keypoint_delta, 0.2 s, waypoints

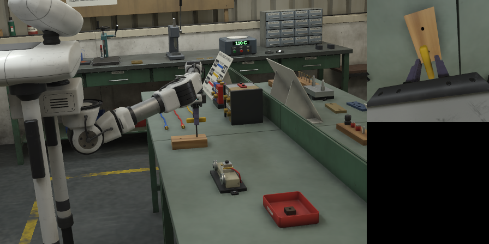R 24 566 2056, 0 100 -1, -8 1 100, 34. Base. Camera 675, -1 27 96, 100 5 0

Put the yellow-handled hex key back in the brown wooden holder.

R495456493501500483498500515 B500500500
